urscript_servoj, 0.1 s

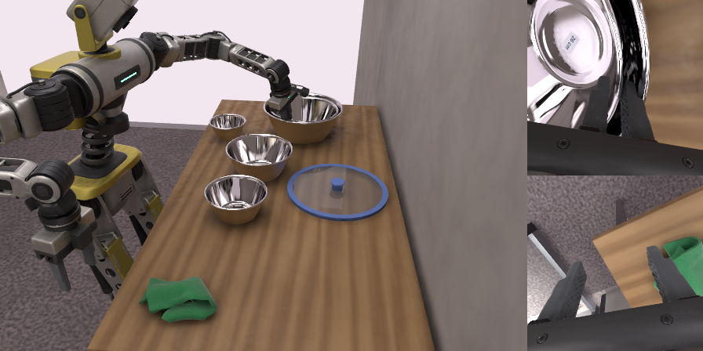R joints 92 113 -97 128 -94 87 -163, 232 -448 157, 0 0 -100, 4 100 0, 64. L joints 53 75 -62 102 -122 88 7, 418 474 111, 9 35 -93, -32 -88 -36, 13. Torso joints 437. Base. Camera 771 -956 767, -25 82 -52, 96 29 0
servoj([1.6040, 1.9796, -1.6923, 2.2407, -1.6387, 1.5107, -2.8390]) # right
rq_move(107) # right
servoj([0.9253, 1.3032, -1.0893, 1.7737, -2.1214, 1.5384, 0.1235]) # left
rq_move(224) # left
set_torso([0.437])
set_base([0.000, 0.000, 0.0000])

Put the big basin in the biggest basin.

servoj([0.9590, 1.3185, -1.0584, 1.8229, -2.0759, 1.6022, 0.1384]) # left
set_base([0.000, 0.000, -0.0002])
